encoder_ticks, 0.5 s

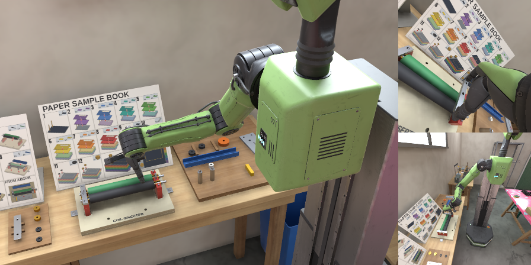R joints -6 39 104 -106 87, 341 -471 128, -19 -3 -98, 1 -100 3, 60, tips 15 -4 125, 15 97 126, 6 45 63, -11 43 56. Torso joints 866. Base. Camera 480 631 1052, -24 -78 -58, -95 31 -1
1974,2492,3227,837,3041,60,15,-4,125,15,97,126,6,45,63,-11,43,56,866,0,0,2048

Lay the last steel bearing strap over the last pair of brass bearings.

1974,2493,3227,837,3041,45,15,4,126,15,90,128,6,44,63,-11,43,56,866,0,0,2047
